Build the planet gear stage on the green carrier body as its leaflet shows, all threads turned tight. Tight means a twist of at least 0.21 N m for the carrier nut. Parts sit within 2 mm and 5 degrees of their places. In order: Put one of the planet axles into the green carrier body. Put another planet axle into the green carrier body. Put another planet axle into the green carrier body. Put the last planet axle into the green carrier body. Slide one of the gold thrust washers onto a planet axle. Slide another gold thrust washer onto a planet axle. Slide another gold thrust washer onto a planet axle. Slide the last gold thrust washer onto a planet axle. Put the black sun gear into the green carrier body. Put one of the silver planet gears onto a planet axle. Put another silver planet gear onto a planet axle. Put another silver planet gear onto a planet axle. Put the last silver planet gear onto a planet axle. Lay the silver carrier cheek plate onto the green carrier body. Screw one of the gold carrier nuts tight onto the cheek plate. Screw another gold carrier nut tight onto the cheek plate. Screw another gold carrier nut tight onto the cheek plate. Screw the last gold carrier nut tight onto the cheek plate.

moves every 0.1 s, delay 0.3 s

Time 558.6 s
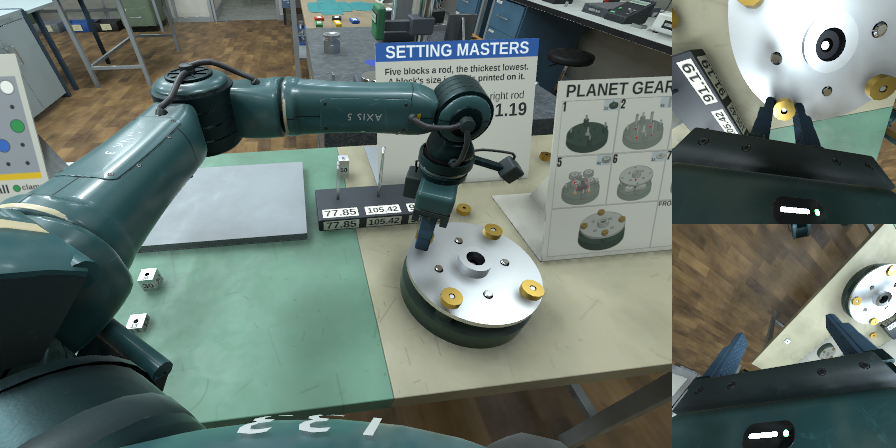C543 R609531269500600500414500550110e609487194 L537595341501600501456501410027e461541340 E530543

L501501499500553501500
L501501499500553501500e501495501
L500501499499554501500
L500501499500554501500
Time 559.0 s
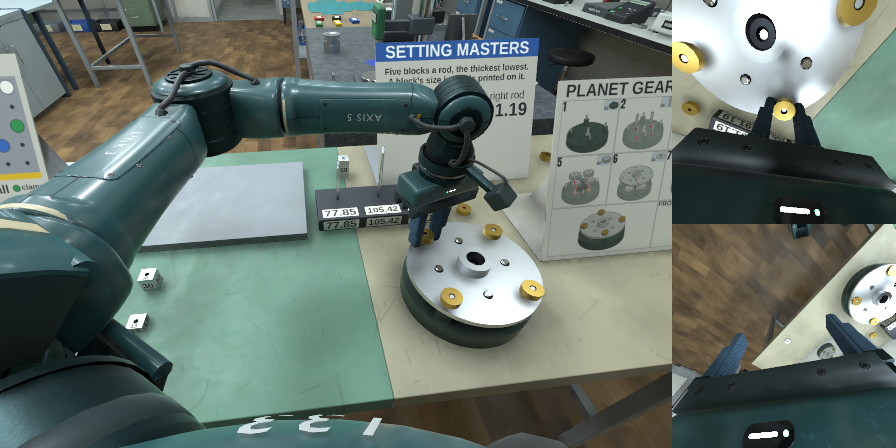C543 R609531269500600500414500550110e609487194 L537595341501600501405501468027e461541340 E530543

L500501499500554501500
L500501499500554501500
L500501499500553501500
L500501499500553501500
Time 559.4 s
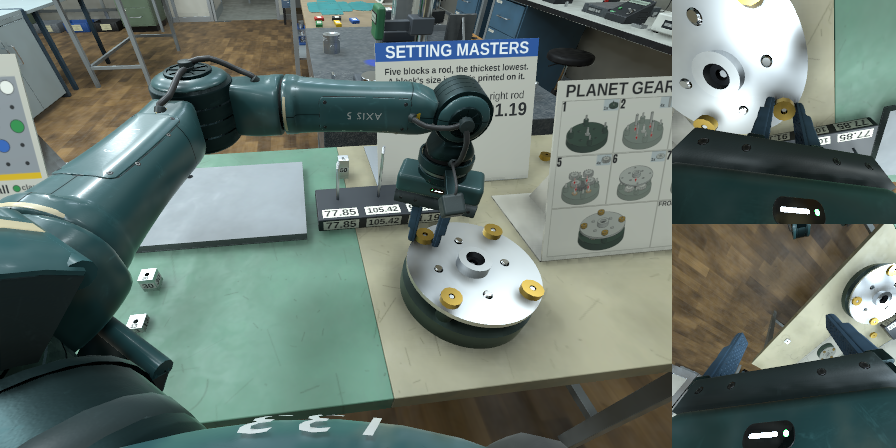C543 R609531269500600500414500550110e609487194 L537595341501600501410501544027e461540340 E530543

L500501499500550501500
L500501499500532501500
L500501500500512500500
hold
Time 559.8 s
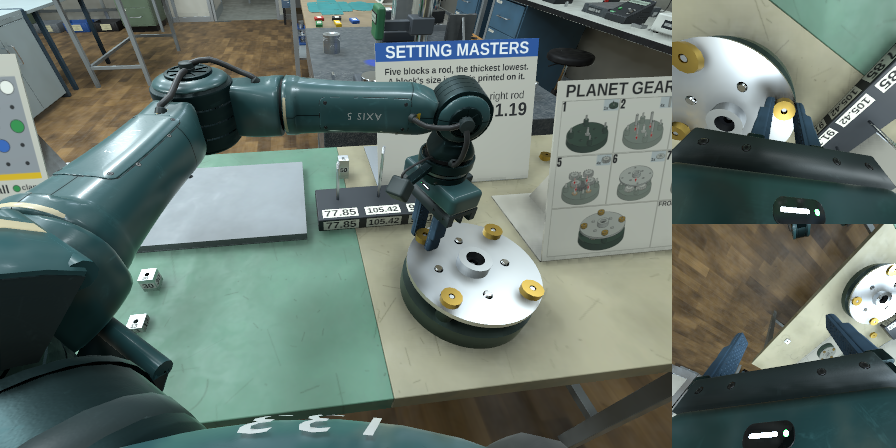C543 R609531269500600500414500550110e609487194 L538595340501600500467500594027e461540340 E530543

hold
L500501500500499500512
L500501500500494500500
L500500500501476500500
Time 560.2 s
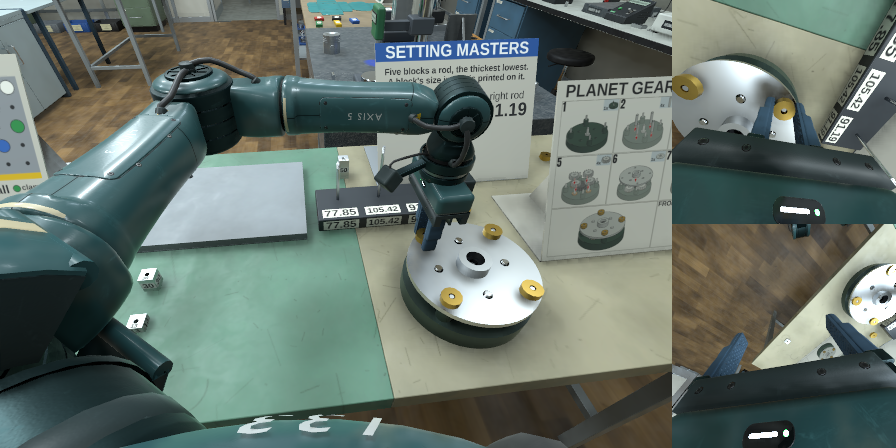C543 R609531269500600500414500550110e609487194 L538595340501600500486500599027e461541340 E530543

L500499500501458500500
L500499500500449500500
L500500500500447499500
L500500500500447499500
